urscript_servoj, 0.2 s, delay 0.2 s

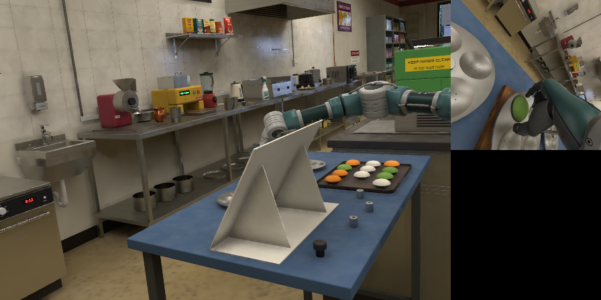R joints 95 23 -110 54 -118 65 -134, 761 -225 60, -7 -37 -93, 98 -18 0, 43, tips 15 7 125, 15 86 126, 6 44 71, -9 41 62, -22 40 57. Torso joints 633. Base. Camera 63 1018 440, 56 -80 -20, -83 -55 -9
servoj([1.6658, 0.4018, -1.9190, 0.9445, -2.0566, 1.1397, -2.3416])
rq_move(141)
set_thumb([0.015, 0.007, 0.125])
set_index([0.015, 0.086, 0.126])
set_middle([0.006, 0.044, 0.071])
set_ring([-0.009, 0.041, 0.062])
set_little([-0.022, 0.040, 0.057])
set_torso([0.633])
set_base([0.000, 0.000, 0.0000])

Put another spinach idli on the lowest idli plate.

servoj([1.6708, 0.4038, -1.9179, 0.9480, -2.0545, 1.1437, -2.3439])
rq_move(136)
set_thumb([0.015, 0.006, 0.125])
set_index([0.015, 0.087, 0.126])
set_middle([0.006, 0.044, 0.074])
set_ring([-0.009, 0.040, 0.066])
set_little([-0.022, 0.040, 0.059])
set_base([0.000, 0.000, 0.0001])
